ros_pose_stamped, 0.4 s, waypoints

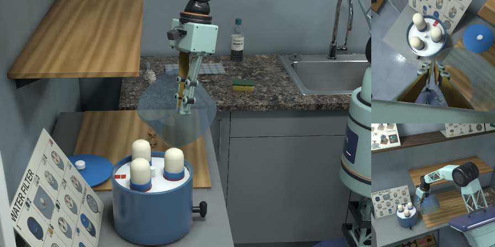R 764 325 291, 14 21 -97, 49 -86 -12, 8. Camera 837 1749 946, -5 -89 -45, -100 5 0
pose: {position: {x: 0.7644, y: 0.3248, z: 0.2912}, orientation: {x: -0.961, y: -0.245, z: -0.095, w: 0.087}}
gripper: {position: 0.0077}

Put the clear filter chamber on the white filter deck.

pose: {position: {x: 0.7549, y: 0.4363, z: 0.3441}, orientation: {x: -0.962, y: -0.105, z: -0.245, w: -0.052}}
gripper: {position: 0.0003}
